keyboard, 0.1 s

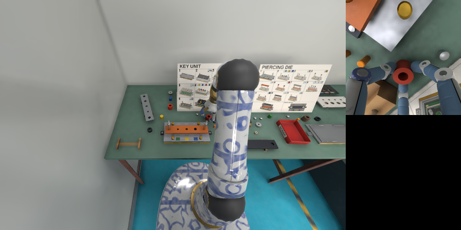R 227 661 501, 0 100 -1, -17 1 99, 29, tips 0 -22 148, 20 12 148, -19 11 148. Base. Camera 687, 0 79 61, 100 0 0

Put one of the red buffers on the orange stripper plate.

> x17 thumb 0 8 -4 index -10 -6 -6 middle 10 -6 -6
